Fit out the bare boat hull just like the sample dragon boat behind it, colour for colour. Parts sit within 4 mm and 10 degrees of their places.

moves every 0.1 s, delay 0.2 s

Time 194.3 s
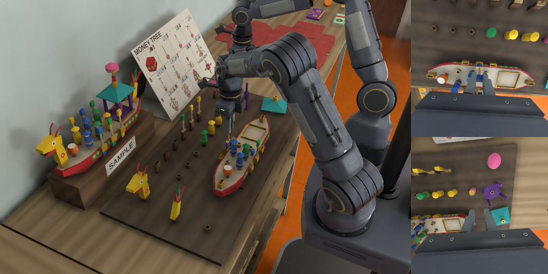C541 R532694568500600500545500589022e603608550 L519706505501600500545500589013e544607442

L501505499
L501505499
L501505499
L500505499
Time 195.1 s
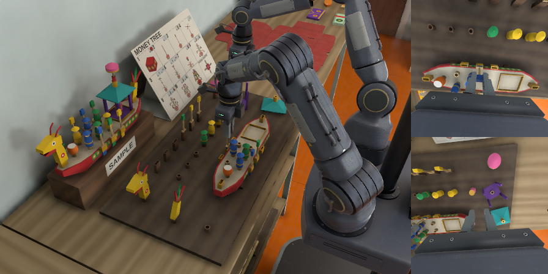C541 R532694568500600500545500589022e603608550 L519710505501600500545500589013e543608444

L500503499
hold
hold
L501499499500500501510
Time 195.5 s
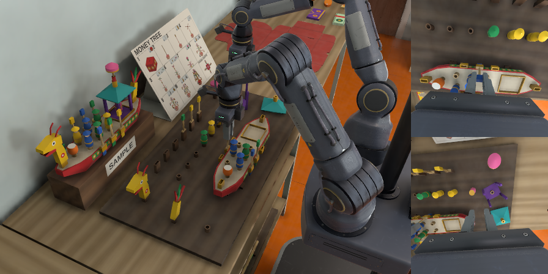C541 R532694568500600500545500589022e603608550 L519712505501600500545500589013e543609445

L501499499500500501509
hold
hold
R500499499
R492501496 L501492500
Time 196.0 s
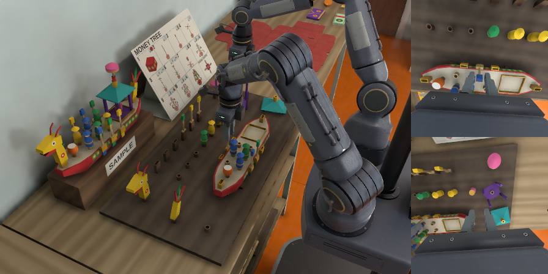C541 R532694568500600500545500589022e603608550 L519712505500600500545500589023e543608445

R481504493 L501482499
R469509489 L499479496500499500500
R461514486 L496483492500496500500
R457517485 L489490482500487500500
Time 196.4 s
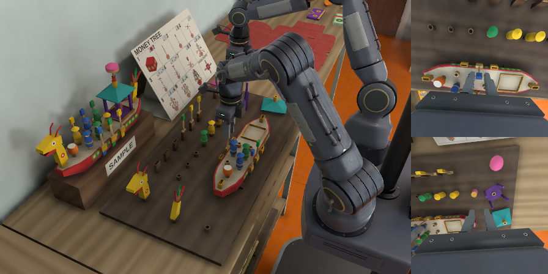C541 R528695567500600500545500589022e600610550 L519709505500600500545500589022e544607444

R457518485 L482496469500478500500
R457518485 L475500458500471500500
R459516486 L472501454500467500503
R468513489 L471501451500465500500
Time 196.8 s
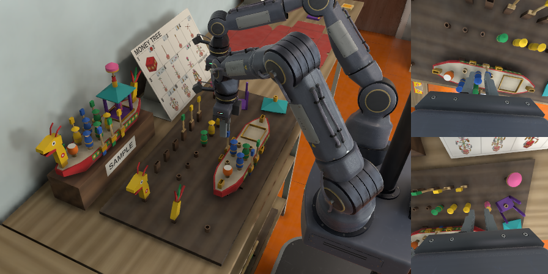C541 R510702562501600500545500589022e584619549 L515704498500600500528500596022e545605438

R479508493500501501500 L471501450500465500500
R490503496 L470500451500465500500
L470501451500464500500
L470501451500465501500
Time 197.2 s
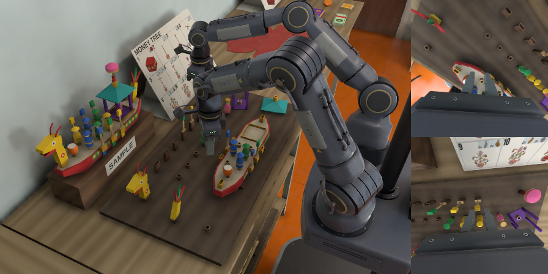C541 R496708558500600500545500589022e572630545 L502705478501600500479500598022e545602429

L470501450500465501500
L472501454500467500500
L474501457499469500500
L481500468499477500500
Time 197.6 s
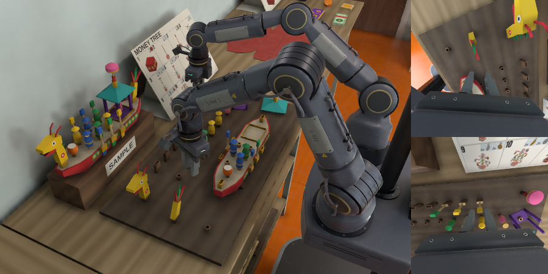C541 R495708557500600500545500589022e571630545 L489706457500600501433499574025e544602423

L489500480500486501500
L496499492500494501500
hold
L501499500
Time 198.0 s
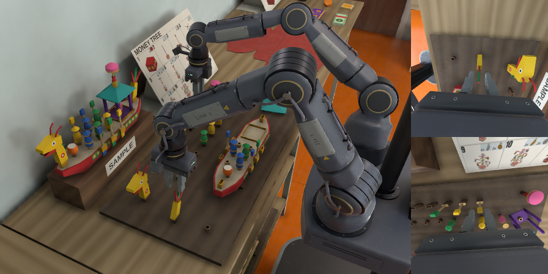C541 R495708557500600500545500589022e571630545 L480706443500600501412500547025e542604421

hold
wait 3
L502499501
hold
hold
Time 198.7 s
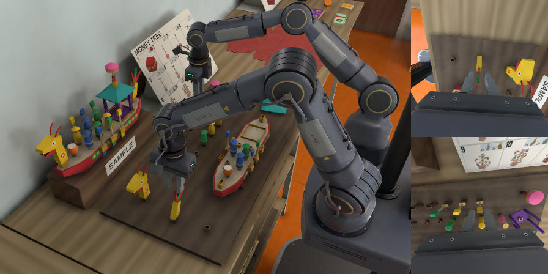C541 R495708557500600500545500589022e571630545 L479706443500600500411499545025e542604421

hold
R501509500
R502517501
R502518501
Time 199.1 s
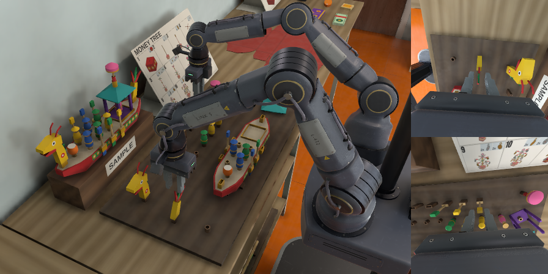C541 R495708557500600500545500589022e571630545 L480706443500600500411499545025e542604421

R501511500
R501505499
hold
R501500500
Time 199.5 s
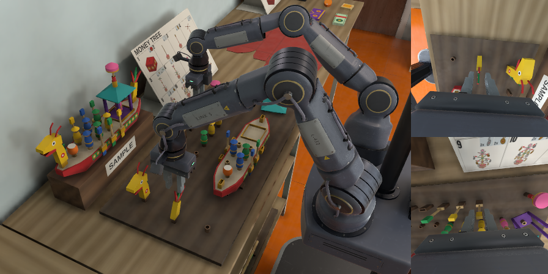C541 R496715558500600500545500589022e570633546 L480706443500600500411499545025e542604421

R501500500500500500488
hold
hold
hold
hold
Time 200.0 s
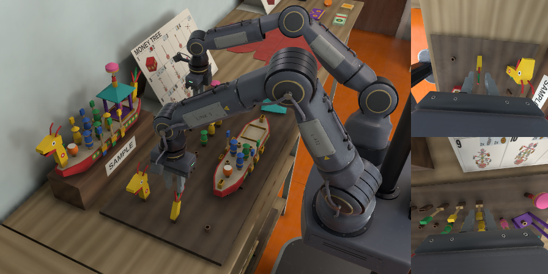C541 R495716558500600500546500589022e570633546 L480706443500600500411499545025e542604421

hold
R501498500
R501492500
R501484500
R501475499
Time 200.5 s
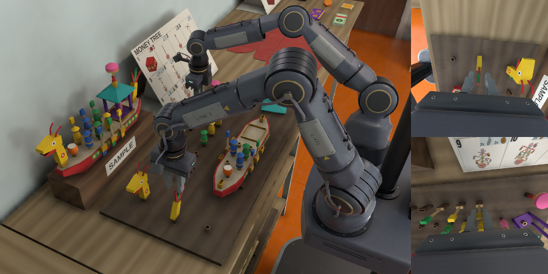C541 R495715558500600500545500589014e570633546 L480706443500600500411499545025e542604421

R503469497
R511466490
R521467481
R531476470
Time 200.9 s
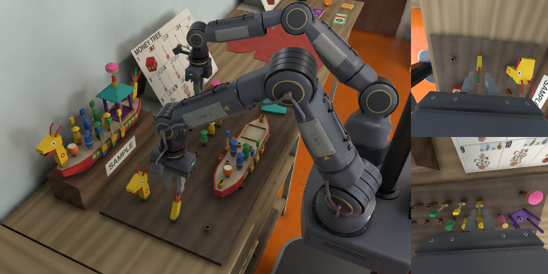C541 R496706557500600500545500589014e571629545 L480706443500600500411499545025e542604421

R537486463e530469495
R540494461
R541498461
R541500460
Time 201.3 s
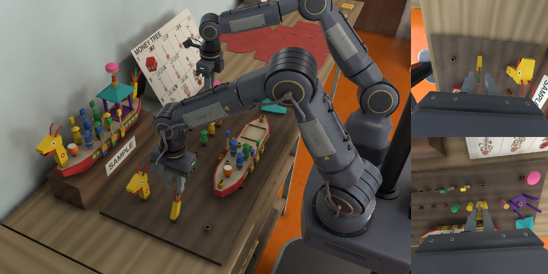C541 R507696546500600500546500589013e583616542 L480706443500600500411499545025e542604421

R540501460
R540503460
R540505461
R541508461
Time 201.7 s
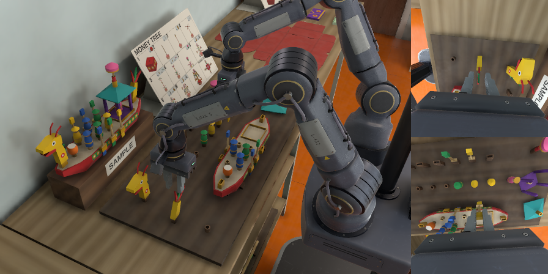C541 R523696529500600500546500589013e595606538 L480706443500600500411500545025e542604421

R540509462
R536508465
R531507470
R519505482
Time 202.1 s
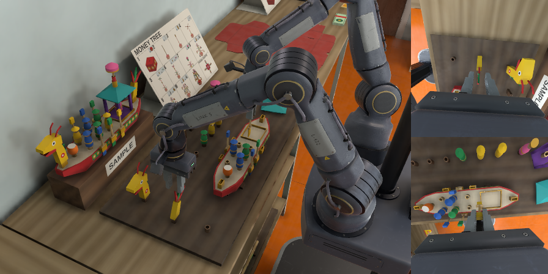C541 R539700513500600500546500589013e603600534 L480706443500600500411500545025e542604421

R508503493
hold
hold
hold
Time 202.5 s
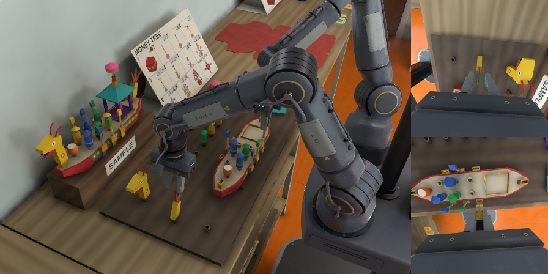C541 R548702504500600500546500589013e606599531 L480706443500600500411499545025e542604421

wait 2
R500500500
R500502500501500499500
R500503500
R500504500
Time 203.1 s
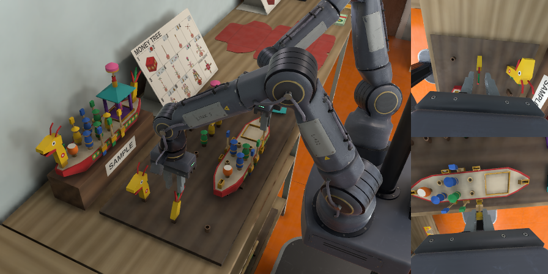C541 R548702504500600500546500589013e606599531 L480706443500600500411499545025e542604421

R500505500
R501506501
R501505500
R501505500
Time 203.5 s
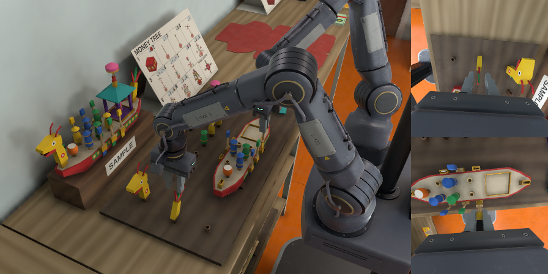C541 R547705504501600501545499589013e604599531 L480706443500600500411499545025e542604421

R502505500
R502505500
R501505500
R501505500
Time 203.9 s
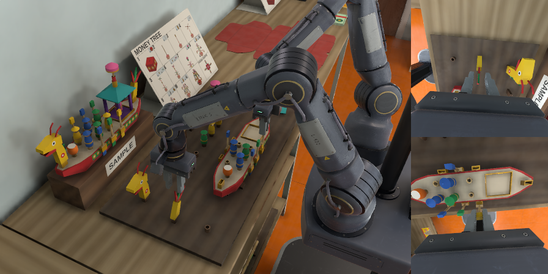C541 R547707504501600501546499589013e602600531 L480706443500600500411499545025e542604421

R501506500
R501505500
R501505500
R501505500
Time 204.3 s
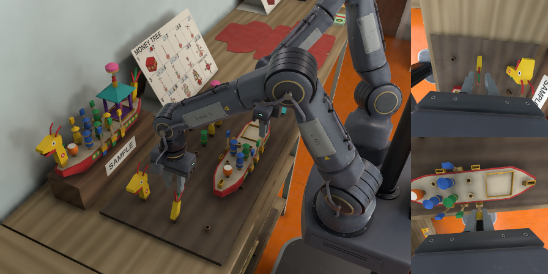C541 R547710504501600501545499589014e601600531 L480706443500600500411499545025e542604421

R501505500
R501504500
R501503500
hold
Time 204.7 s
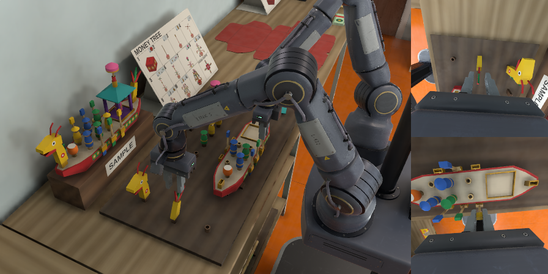C541 R547712504501600501546499589013e599601530 L480706443500600500411499545025e542604421

hold
hold
R501499500500499500510
R501499500500499500509
hold
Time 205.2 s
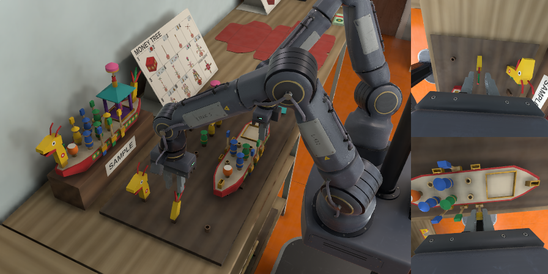C541 R547712504501600501545499589013e599601530 L480706443500600500411499545025e542604421

hold
hold
hold
R501493500
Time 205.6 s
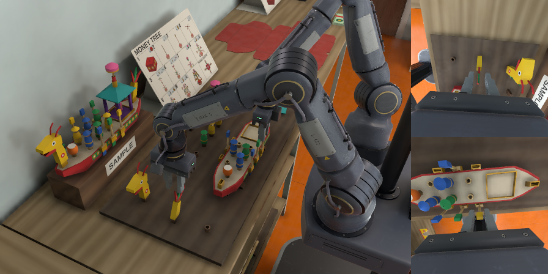C541 R547712504501600501545499589022e599601530 L480706443500600500411499545025e542604421

R501480500
R497476504
R491482513
R482495524500500500504
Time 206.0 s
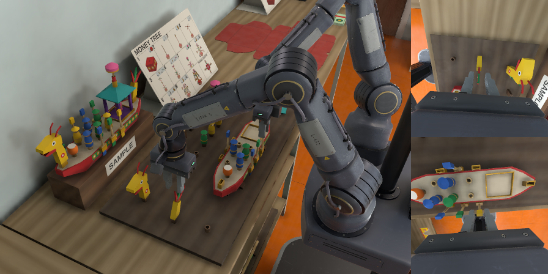C541 R547707504501600501545499589022e601600531 L480706443500600500411499545025e542604421

R473506535
R468513542500500501508
R466515545
R466515545e475521519
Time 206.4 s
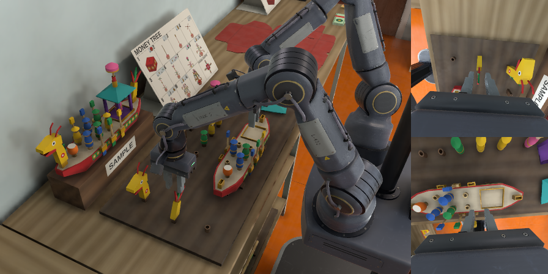C541 R538706516501600500545499589028e600602534 L480706443500600500411499545025e542604421

R466516545
R467515544
R467513542500500501500
R472511536
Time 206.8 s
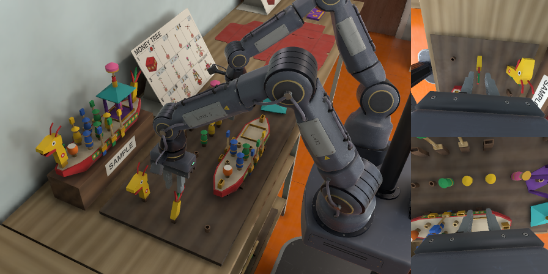C541 R524713535501600500545500589030e590610541 L480706443500600500411499545025e542604421

R482508524
R492504512
R497500504
hold
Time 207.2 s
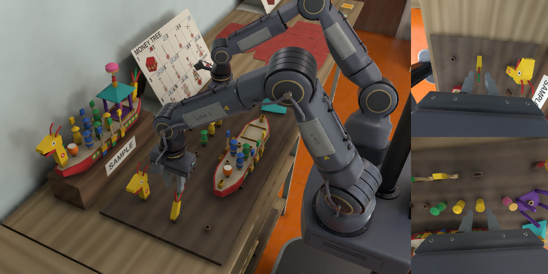C541 R514718548500600500545500589030e582619546 L480706443500600500411499545025e542604421

hold
hold
hold
R501509499
R501519499
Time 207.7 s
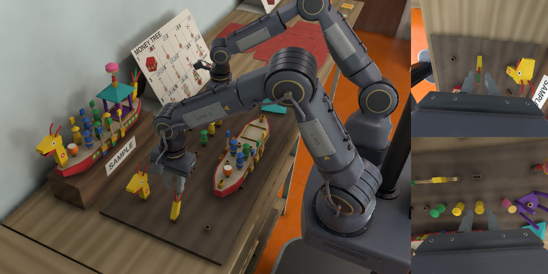C541 R513718548500600500545500589030e582620547 L480706443500600500411499545025e542604421

R502527500
R501527500
R501521500
R501512500
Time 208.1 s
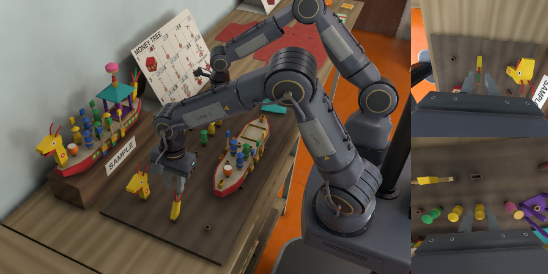C541 R513726548500600500545500589030e579622547 L480706443500600500411499545025e542604421

R501505500
hold
hold
R501499500500500500489
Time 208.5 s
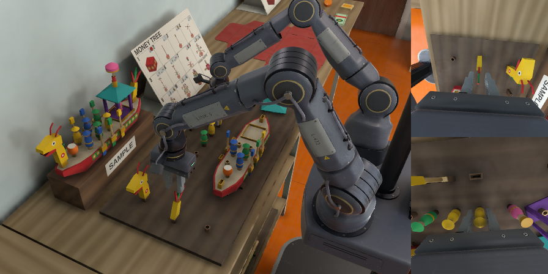C541 R513731548500600500545500589030e576625548 L480706443500600500411499545025e542604421

hold
hold
R501499499
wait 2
R501498500
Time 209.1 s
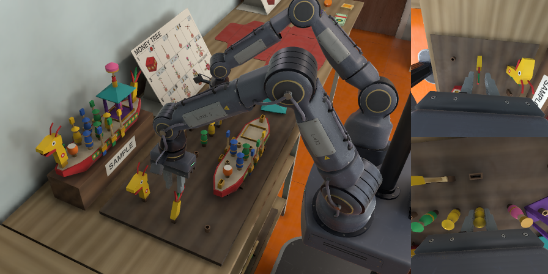C541 R513731548500600500545500589023e576625548 L480706443500600500411499545025e542604421

R501492500
R502484498
R507473488
R514467477
R521469465
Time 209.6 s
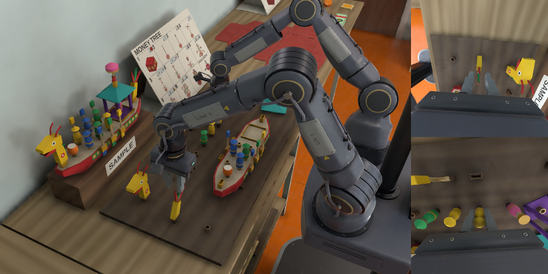C541 R513728548500600500545500589023e578624547 L480706443500600500411499545025e542604421

R525477458
R526487455
R526495454
R526499455
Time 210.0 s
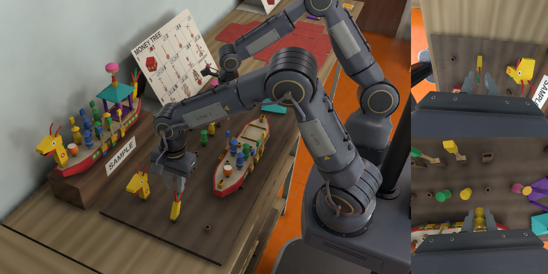C541 R521716535500600501545500589023e585613541 L480706443500600500411499545025e542604421

R527500454
R526499455e506492486
R523500460
R517501472
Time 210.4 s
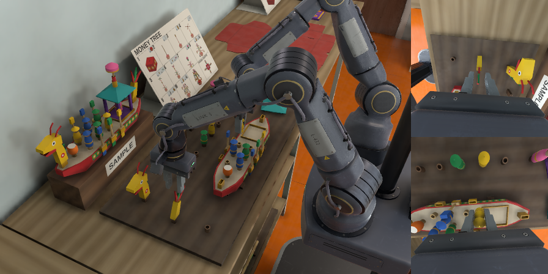C541 R531715515500600501545500589023e589607533 L480706443500600500411500545025e542604421

R510501484
R504501494
hold
hold
